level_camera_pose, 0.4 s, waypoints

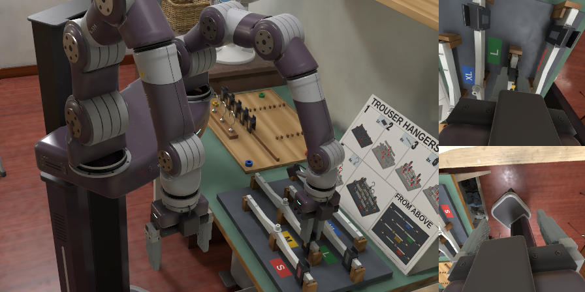R -36 720 760, 0 100 0, -86 0 -52, 94. L 264 849 973, 0 100 0, -92 0 -40, 18. Base. Camera 931, 3 53 85, 100 -6 0
R491680440500600500414500448094 L566712493500600500408500460018 B500500500

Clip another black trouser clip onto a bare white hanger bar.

L566713493500600500408500460000
